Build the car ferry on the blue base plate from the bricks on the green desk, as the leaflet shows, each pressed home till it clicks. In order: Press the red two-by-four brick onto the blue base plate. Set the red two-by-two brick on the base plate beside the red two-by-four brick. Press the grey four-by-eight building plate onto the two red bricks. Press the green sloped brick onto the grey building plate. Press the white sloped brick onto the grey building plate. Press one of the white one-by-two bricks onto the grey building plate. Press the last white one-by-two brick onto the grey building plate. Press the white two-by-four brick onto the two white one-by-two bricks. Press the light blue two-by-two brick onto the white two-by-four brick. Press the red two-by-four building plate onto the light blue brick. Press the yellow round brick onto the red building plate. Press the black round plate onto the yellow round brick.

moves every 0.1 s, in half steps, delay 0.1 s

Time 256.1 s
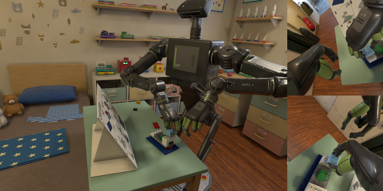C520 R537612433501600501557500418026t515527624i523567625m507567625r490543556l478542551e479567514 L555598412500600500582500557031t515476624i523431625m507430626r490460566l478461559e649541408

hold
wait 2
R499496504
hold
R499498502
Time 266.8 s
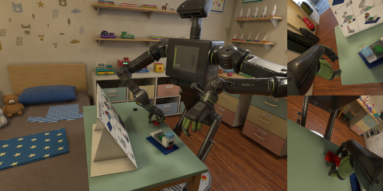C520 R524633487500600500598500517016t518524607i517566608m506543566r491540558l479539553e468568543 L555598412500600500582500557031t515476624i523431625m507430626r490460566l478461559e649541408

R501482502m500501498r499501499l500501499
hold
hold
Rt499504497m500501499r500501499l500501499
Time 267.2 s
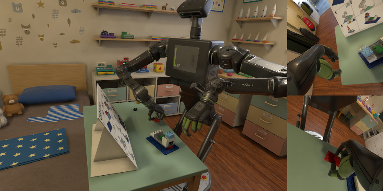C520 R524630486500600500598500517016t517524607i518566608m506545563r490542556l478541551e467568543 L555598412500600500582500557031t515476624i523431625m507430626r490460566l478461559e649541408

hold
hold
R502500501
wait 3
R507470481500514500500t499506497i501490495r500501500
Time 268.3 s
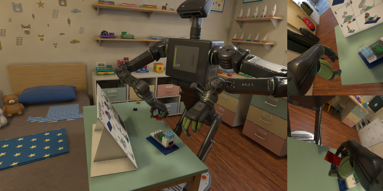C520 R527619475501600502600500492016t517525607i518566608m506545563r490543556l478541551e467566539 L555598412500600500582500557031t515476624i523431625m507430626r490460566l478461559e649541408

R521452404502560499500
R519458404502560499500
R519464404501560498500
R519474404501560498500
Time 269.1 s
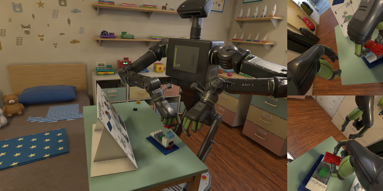C520 R536610433508600504558498419016t517525608i524565609m506545562r490543556l478541551e477565514 L555598412500600500582500557031t515476624i523431625m507430626r490460566l478461559e649541408

R500530494
R499518502
Rt504516492
hold
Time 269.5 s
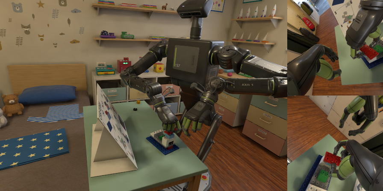C520 R536614432509600504555498417016t517525608i524565609m506545562r490543556l478541551e479567514 L555598412500600500582500557031t515476624i523431625m507430626r490460566l478461559e649541408

hold
R496498501498516501500
R494498500496528501500i497481489
R494498500496520501500
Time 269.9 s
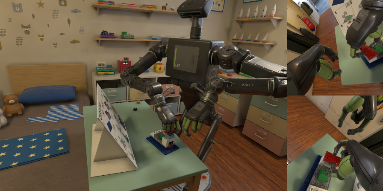C520 R536614432508600502549498413016t518525608i524565609m506545562r490543556l478541551e479568515 L555598412500600500582500557031t515476624i523431625m507430626r490460566l478461559e649541408

R498498501498508501500
Rt503516492i500482490
hold
R501498504500498500500
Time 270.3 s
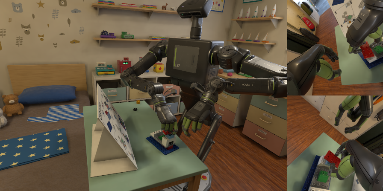C520 R535614431508600501543497410016t521524608i517566609m506545562r490543556l478541551e479569516 L555598412500600500582500557031t515476624i523431625m507430626r490460566l478461559e649541408

R501498504501492502500
R501498502499486504500
R500498500497484505500
R502498501497484505500
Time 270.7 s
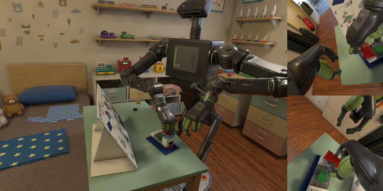C520 R535614431506600501550498413016t521524608i517565609m506545562r490543556l478541551e479568515 L555598412500600500582500557031t515476624i523431625m507430626r490460566l478461559e649541408

R502498501497484505500
R502496501499486504500t499517492
R501496502499492502500
hold
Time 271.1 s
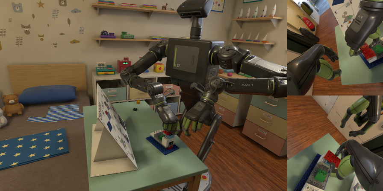C520 R536614431503600500559499419016t521524608i517566609m506545562r490543556l478541551e479567514 L555598412500600500582500557031t515476624i523431625m507430626r490460566l478461559e649541408

hold
hold
R501500502502496499500t499514493i503485492
R501500502502490499500t498512493i502486493e500490492
R501498502502488499500t498511494i502487494
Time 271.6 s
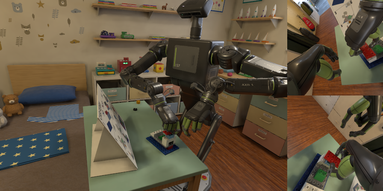C520 R536614431503600500560499420016t520524608i517566609m506545562r490543556l478541551e479566513 L555598412500600500582500557031t515476624i523431625m507430626r490460566l478461559e649541408

R501498502499490498500t498510495i502488495
R501498502499494498500t498509495
R499498502i502489494
Rt498508495
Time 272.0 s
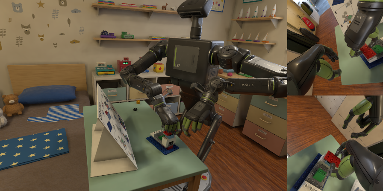C520 R536615431504600501566499424016t519525608i517566609m506545562r490543556l478541551e479565512 L555598412500600500582500557031t515476624i523431625m507430626r490460566l478461559e649541408

Rt498508496
Rt498507496i502489495
hold
R501498502499502498500
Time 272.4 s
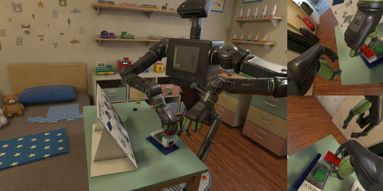C520 R536615431504600501566499425016t519525607i517566609m506545562r490543556l478541551e479565512 L555598412500600500582500557031t515476624i523431625m507430626r490460566l478461559e649541408

R499498504498506492500
R499500504495508491500
R499502504
R501502502
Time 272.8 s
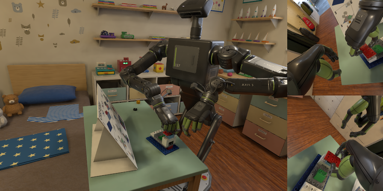C520 R536615431508600499562494422016t519525607i517566609m506545562r490543556l478541551e478567515 L555598412500600500582500557031t515476624i523431625m507430626r490460566l478461559e649541408

R501502502
R501502502
R501504504
Rt497506497
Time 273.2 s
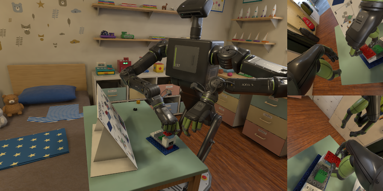C520 R536615431508600499562494422016t519525607i517566609m506545562r490543556l478541551e478567515 L555598412500600500582500557031t515476624i523431625m507430626r490460566l478461559e649541408

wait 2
Rt499503498i501494497
Rt501500500i500500501
Rt500498500i500502500
Rt499495500i499504500
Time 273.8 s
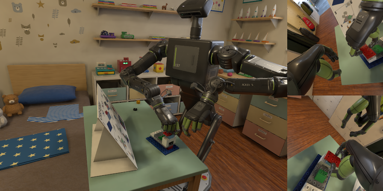C520 R536616431508600499562494422017t519524607i517567609m506545562r490543556l478541551e479567515 L555598412500600500582500557031t515476624i523431625m507430626r490460566l478461559e649541408

Rt499494500i499507499m500499503r500499502l500499501
Rt499499500m500499506r500498504l501497503
Ri500502499m500500506r500499503l500498505
Rt499502499i500499499m500500506r500499506
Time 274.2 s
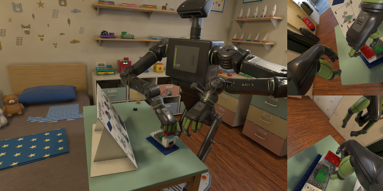C520 R536616431508600499562494422023t518521607i516573608m506544568r490541560l479539554e479567515 L555598412500600500582500557031t515476624i523431625m507430626r490460566l478461559e649541408

R501494502501500504500m500500505l500500502
R502488501502500514500m500499504r500499505l501500502
R502484501501500516500r500500502
R501482502r500500501l500500502
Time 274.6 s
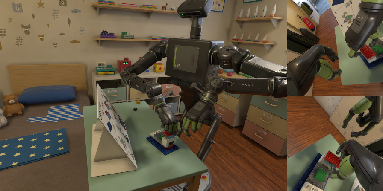C520 R536615431502600500563499422021t517522606i517572608m506544573r490540565l479539557e479566513 L555598412500600500582500557031t515476624i523431625m507430626r490460566l478461559e649541408

R501486502m500500501r500500501l500500502
hold
hold
Rt501506500i501494500
Rt501512500i502488500
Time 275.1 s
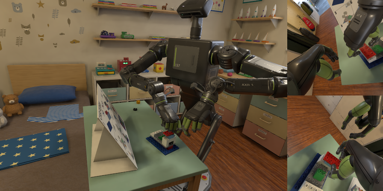C520 R536613431500600500563500422021t517522606i517572608m506543574r490540566l479539559e479564512 L555598412500600500582500557031t515476624i523431625m507430626r490460566l478461559e649541408

Ri501488500
Rt500507500i500495500
Rt500504500i500497500
Rt500497499i501494498m500500499r500500499
